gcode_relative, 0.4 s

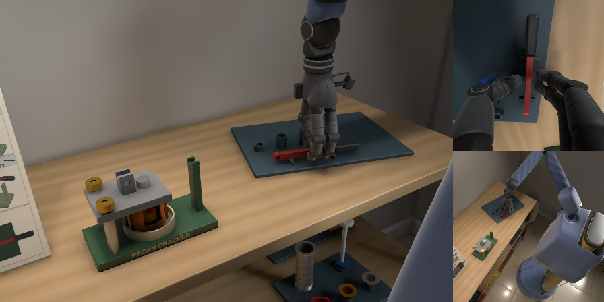R 596 -93 40, -1 0 -100, -96 28 1, 24, tips 0 -24 176, 15 23 178, -15 23 178. Camera -75 464 481, 79 -40 -46, -47 -88 -4

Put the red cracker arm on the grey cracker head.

G91 G1 X0.0 Y0.1 Z0.0 A0.0 B0.0 C0.0 S12.5
M100 (thumb) 0.0 6.9 0.4
M100 (index) 0.0 -6.6 0.1
M100 (middle) 0.0 -7.9 0.0
